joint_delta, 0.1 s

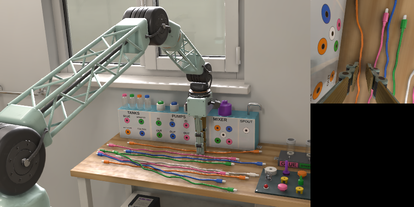R joints 7 69 57 0 53 82, 1056 -120 27, 1 0 -100, -100 -2 -1, 22. Torso joints 153. Camera -576 -621 761, 88 38 -29, 38 -92 -6

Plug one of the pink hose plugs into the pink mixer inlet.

R516507487495511489500
